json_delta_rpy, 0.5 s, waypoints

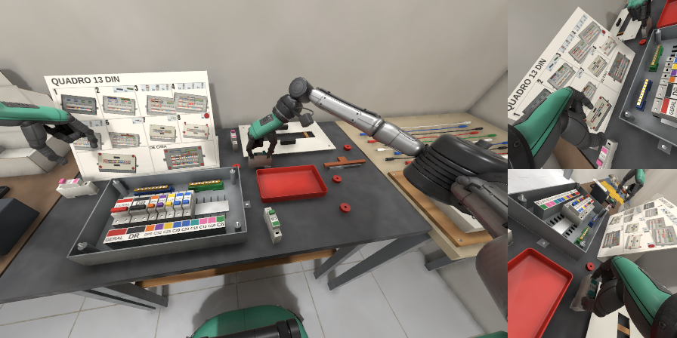R 558 -107 59, 0 0 -100, 2 100 0, 23, tips 15 21 124, 15 73 125, 7 44 66, -10 40 58, -21 41 53. L 524 357 151, 0 0 -100, -81 59 0, 34, tips 15 -13 124, 15 -81 125, 6 -43 74, -10 -41 66, -21 -39 59. Base. Head -9 38. Camera 144 -13 426, 69 -12 -72, -15 -99 2

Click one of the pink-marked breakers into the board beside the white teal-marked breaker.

{"right": {"position": {"x": -20.8, "y": 27.8, "z": 74.6}, "rotation": {"roll": -0.3, "pitch": -0.1, "yaw": -12.9}, "grip": 0.09, "thumb": {"thumb_x": 1.7, "thumb_y": 22.4, "thumb_z": -5.9}, "index": {"index_x": 3.5, "index_y": -20.8, "index_z": -5.5}, "middle": {"middle_x": 0.0, "middle_y": 0.5, "middle_z": -2.8}, "ring": {"ring_x": 0.0, "ring_y": 1.0, "ring_z": -1.4}, "little": {"little_x": 0.2, "little_y": 0.5, "little_z": -1.1}}, "left": {"position": {"x": -6.8, "y": 61.1, "z": -35.6}, "rotation": {"roll": 0.0, "pitch": 0.2, "yaw": -39.3}, "grip": 0.35, "thumb": {"thumb_x": -0.1, "thumb_y": -0.3, "thumb_z": 0.0}, "index": {"index_x": 0.0, "index_y": -0.2, "index_z": 0.0}, "middle": {"middle_x": 0.0, "middle_y": -0.1, "middle_z": -0.6}, "little": {"little_x": 0.3, "little_y": -0.1, "little_z": 0.1}}, "head": {"pan": 0.1, "tilt": -0.1}}
